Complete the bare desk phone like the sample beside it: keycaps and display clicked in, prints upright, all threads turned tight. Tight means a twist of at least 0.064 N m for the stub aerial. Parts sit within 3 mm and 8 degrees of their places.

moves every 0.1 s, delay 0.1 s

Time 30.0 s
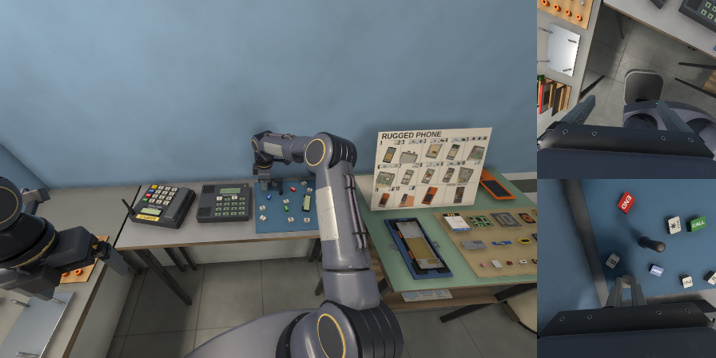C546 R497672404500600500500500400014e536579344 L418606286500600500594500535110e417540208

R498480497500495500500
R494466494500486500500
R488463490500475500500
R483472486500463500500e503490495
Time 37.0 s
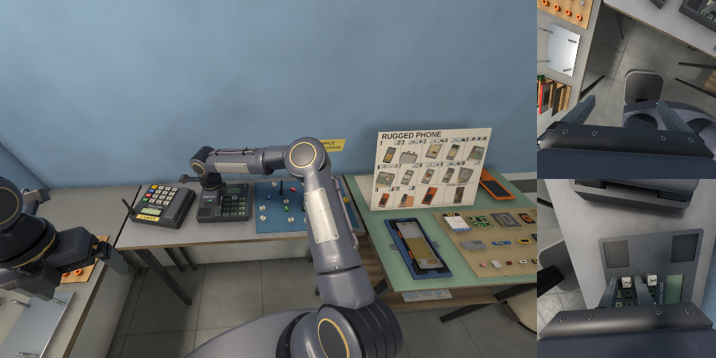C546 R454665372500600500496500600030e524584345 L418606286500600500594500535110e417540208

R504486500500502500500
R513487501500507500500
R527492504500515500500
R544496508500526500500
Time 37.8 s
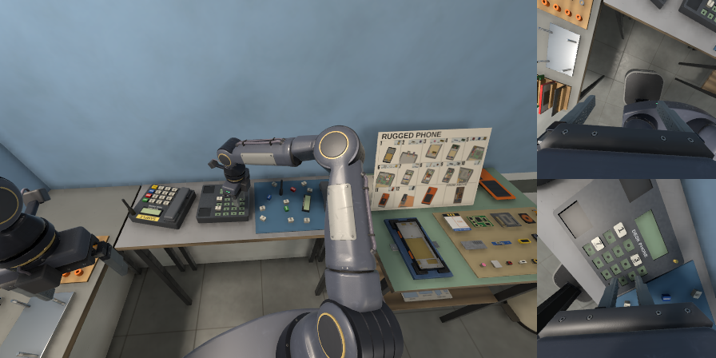C546 R481661377500600500550500587030e547572341 L418606286500600500594500535110e417540208

R565500512500539500500
R564499512500538500500
R559499511500535500500
R544499508500527500500
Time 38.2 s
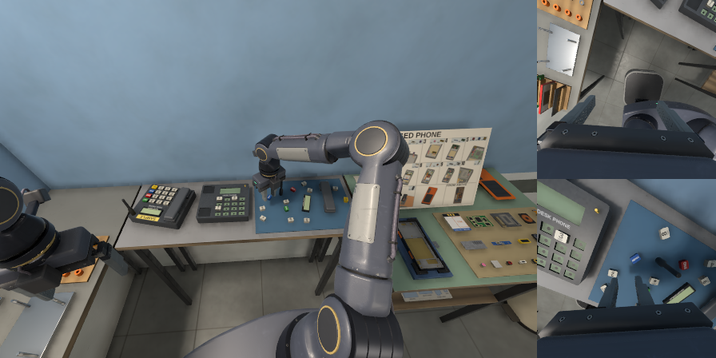C546 R508661382500600500588500547030e560566334 L418606286500600500594500535110e417540208

R530501505500518500500
R514506502500509500500
R504511500e502507505
R500512499e501509506
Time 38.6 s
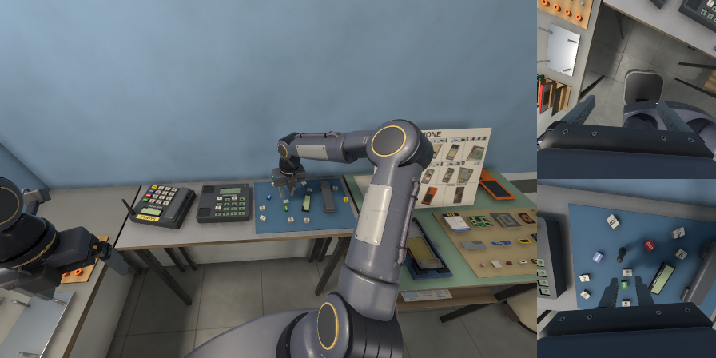C546 R519663385499600500597501525030e563566333 L418606286500600500594500535110e417540208

R500510499
hold
R500501499
hold
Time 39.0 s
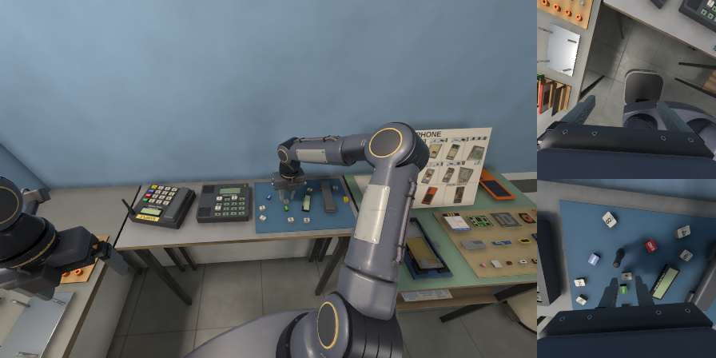C546 R519666385500600500597500526030e564568334 L418606286500600500594500535110e417540208

hold
R500505500
R500511500
R500513499
R501511499
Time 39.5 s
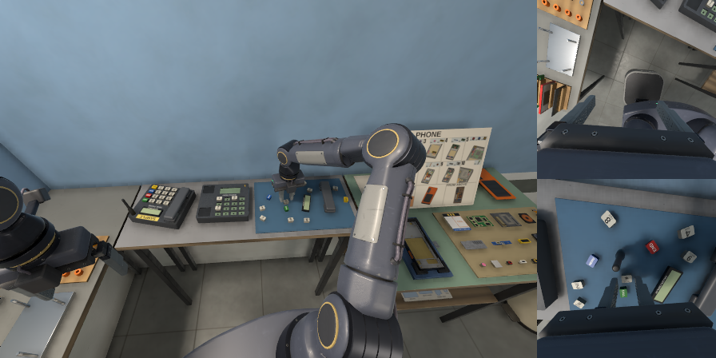C546 R519670385500600500597500526030e563569335 L418606286500600500594500535110e417540208

R501507499
R501504499
hold
hold
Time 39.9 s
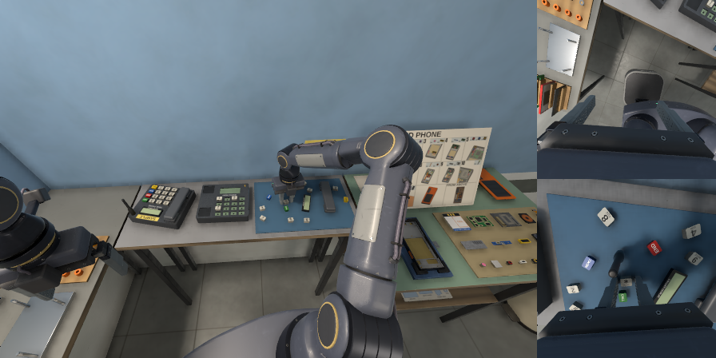C546 R519672385500600500597500526030e563570336 L418606286500600500594500535110e417540208

hold
R500499499500500500470
hold
hold
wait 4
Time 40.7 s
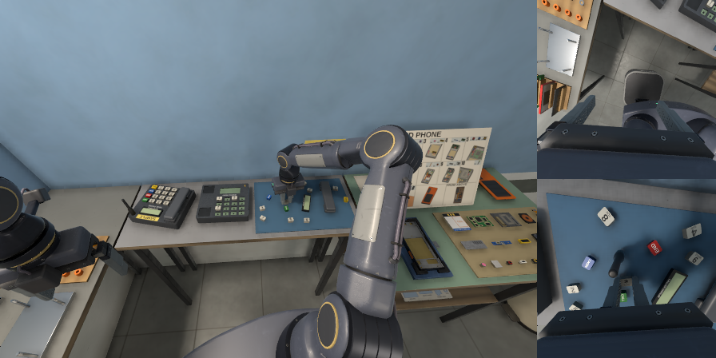C546 R519672385500600500597500526019e563570336 L418606286500600500594500535110e417540208

hold
R500496500
R499491499
R493480497
R482467494500501500500
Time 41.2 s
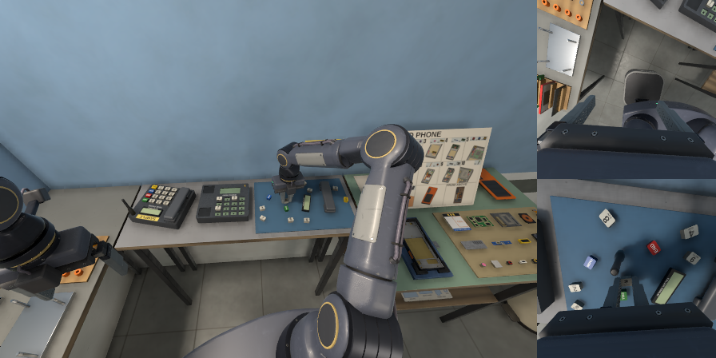C546 R518668384500600500597500526019e563568335 L418606286500600500594500535110e417540208

R467465489500503500500
R452473485500505499500e476491500
R440484482500506499500e468497506
R436493481500506500500e463502509
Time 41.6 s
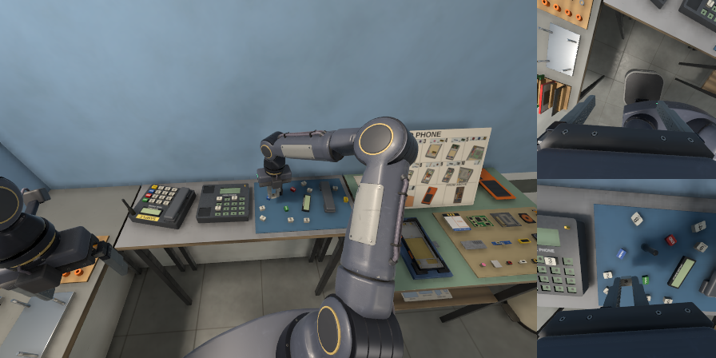C546 R499657379501600500598499520019e553564334 L418606286500600500594500535110e417540208

R436498480500506501500e460505508
R437499480500506501500e457507507
R437499481500506500500e455509505
R439499481500506500500e454510503
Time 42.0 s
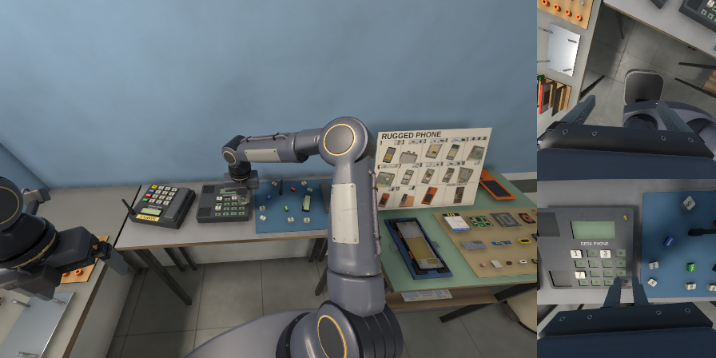C546 R473657372500600500599500511019e535567337 L418606286500600500594500535110e417540208

R447500483500505500500e460510501
R462500488501504501500
R477500493
R492500497500501501500
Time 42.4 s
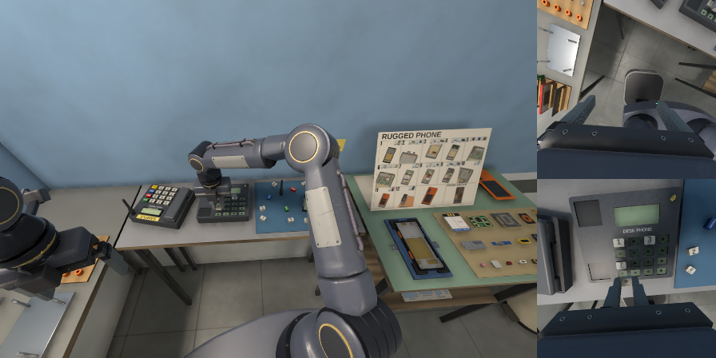C546 R455657366500600500600500505019e522570337 L418606286500600500594500535110e417540208

R499501499
R501505500
R501506500
R501503499
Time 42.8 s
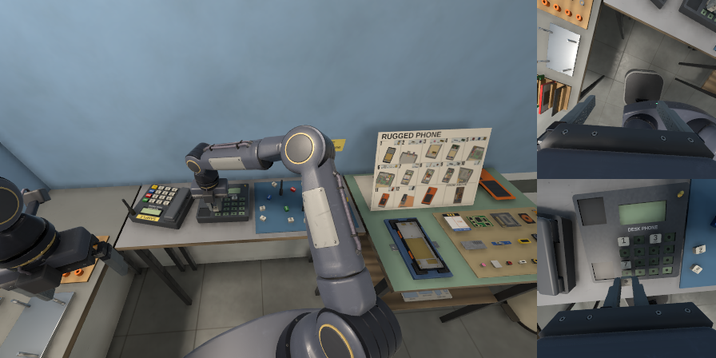C546 R455659366500600500600500505019e522571338 L418606286500600500594500535110e417540208

hold
hold
hold
R501505500
R501511500
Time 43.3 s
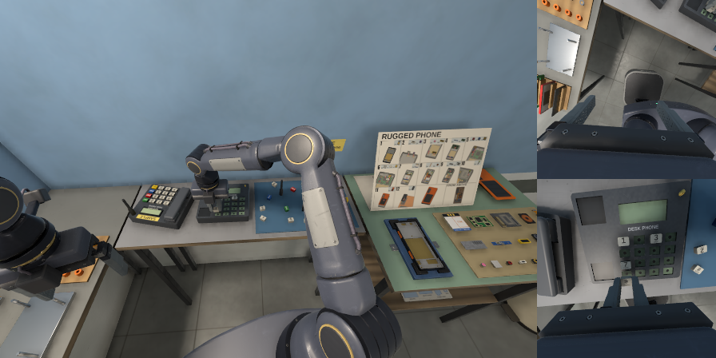C546 R455660366500600500600500505019e521571338 L418606286500600500594500535110e417540208

R501512500
R501509499
R501507499
R501506499
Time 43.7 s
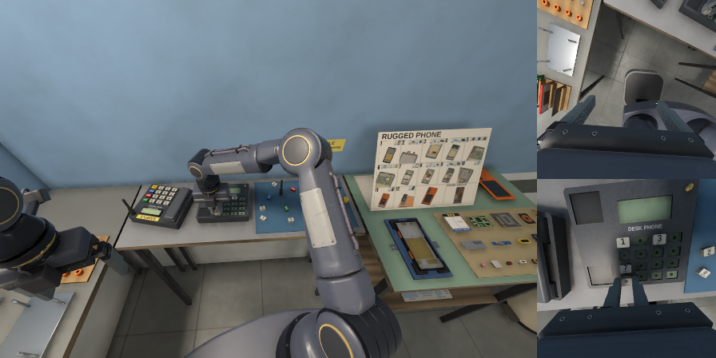C546 R455664366500600500600500505019e521573339 L418606286500600500594500535110e417540208

R501506499
R501508499
R501510499
R501513499
